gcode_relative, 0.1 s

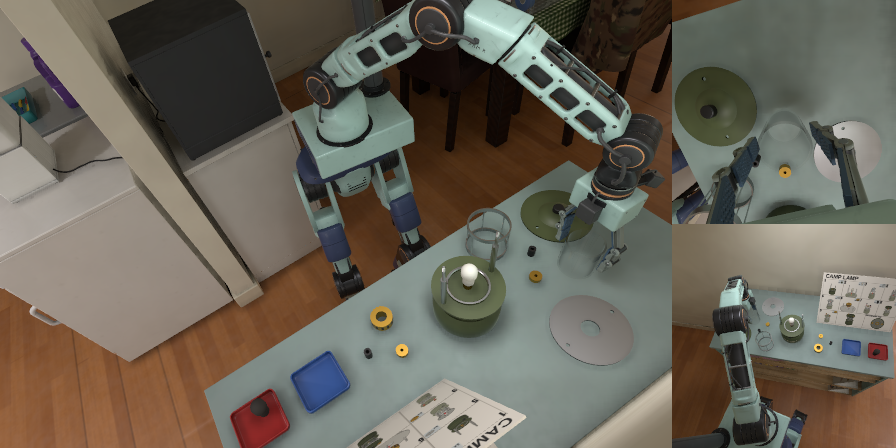R 551 314 924, 1 -1 -100, 99 16 1, 88. Base. Camera 878 -192 1706, -63 7 -77, 34 92 -20

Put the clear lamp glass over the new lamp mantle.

G91 G1 X0.1 Y0.1 Z-0.7 A0.0 B0.0 C0.0 S63.5
